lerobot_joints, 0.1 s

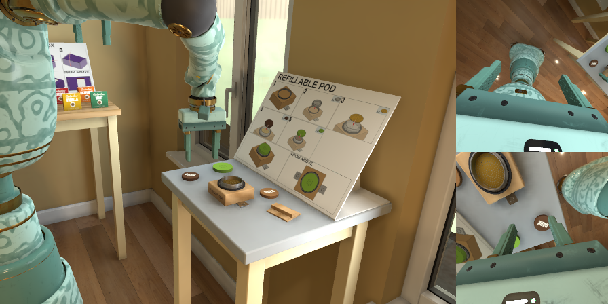R joints 83 87 -110 118 94 -74 6, 310 -430 77, 0 0 -100, -77 64 0, 60. L joints 121 12 -98 107 -95 98 -119, 349 -6 339, 0 0 -100, 0 -100 0, 110. Torso joints 402. Base. Camera -412 -922 403, 82 47 -34, 51 -86 3
{"right_j1.pos": 82.5, "right_j2.pos": 87.0, "right_j3.pos": -109.7, "right_j4.pos": 117.9, "right_j5.pos": 94.3, "right_j6.pos": -74.3, "right_j7.pos": 5.7, "right_grip.pos": 55, "left_j1.pos": 120.9, "left_j2.pos": 12.5, "left_j3.pos": -97.6, "left_j4.pos": 107.0, "left_j5.pos": -95.2, "left_j6.pos": 97.7, "left_j7.pos": -118.9, "left_grip.pos": 100, "t1.pos": 402.3, "forward.pos": 0.0, "left.pos": 0.0, "turn_left.pos": 0.0}

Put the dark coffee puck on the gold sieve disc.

{"right_j1.pos": 81.0, "right_j2.pos": 81.1, "right_j3.pos": -111.3, "right_j4.pos": 118.3, "right_j5.pos": 90.5, "right_j6.pos": -72.2, "right_j7.pos": 12.4, "right_grip.pos": 55, "left_j1.pos": 120.9, "left_j2.pos": 12.4, "left_j3.pos": -97.6, "left_j4.pos": 107.0, "left_j5.pos": -95.2, "left_j6.pos": 97.7, "left_j7.pos": -118.9, "left_grip.pos": 100, "t1.pos": 402.2, "forward.pos": 0.0, "left.pos": 0.0, "turn_left.pos": 0.0}
